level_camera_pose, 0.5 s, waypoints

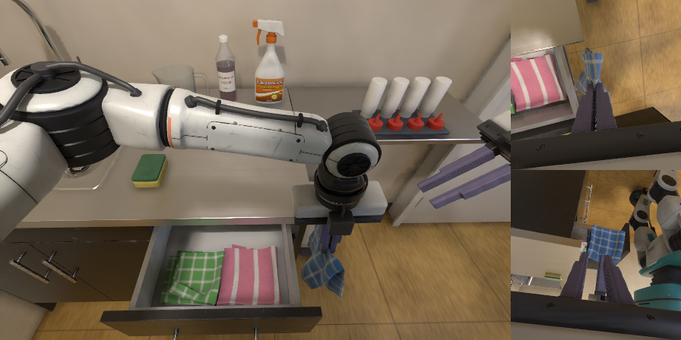R 327 342 271, -70 71 -8, 10 -1 -99, 27. L 142 436 216, 13 99 1, 99 -13 -4, 3. Base. Head 0 46. Camera 1372, 0 72 70, 100 0 0
R582585318430571492510499401027 L535609304513599501599487496003 B500500500 E500500

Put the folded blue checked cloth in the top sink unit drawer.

L514617304508600500600492500001
